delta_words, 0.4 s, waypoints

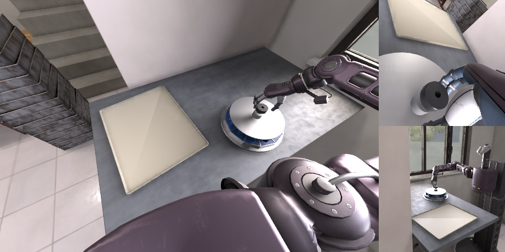R 303 388 340, 0 100 0, -95 0 31, 54, tips 13 5 105, 21 73 106, 5 69 106, -9 35 48, -18 35 43. Base. Head -20 57. Camera 510, 0 84 54, 100 0 0

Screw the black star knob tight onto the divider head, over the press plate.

R right 50 down 1 near 1 tipaway 0 open 21t500491500i498514498m501512499r501498505l501499504 B500500500
